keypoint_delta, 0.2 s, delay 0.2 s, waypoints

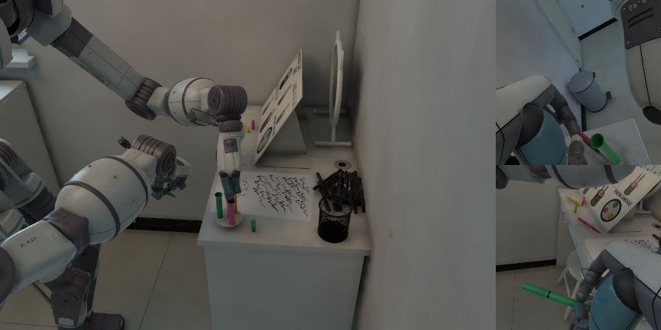R -243 765 968, -32 94 12, 61 11 78, 0, tips 24 45 133, 28 69 135, 9 56 80. L -67 752 946, -1 100 0, -18 0 98, 0, tips 24 -42 133, 27 -70 135, 9 -54 80. Base. Camera 864, -1 57 82, 100 2 0

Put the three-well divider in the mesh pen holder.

R500500500t500503499i501497499m500500500 L556441492494500499503500502t501494498i501505497m500498499 B500500500
